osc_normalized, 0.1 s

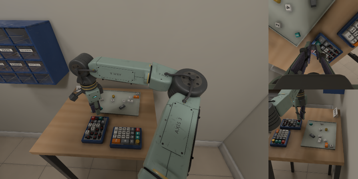R 640 139 75, 1 -1 -100, -87 -50 0, 15. Base. Camera 242 -8 510, 78 -7 -62, -10 -100 0

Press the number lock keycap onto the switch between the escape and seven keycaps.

[-0.051, 0.048, -0.012, 0.002, 0.012, -0.255, 0.81, 0.000, 0.000, 0.000]
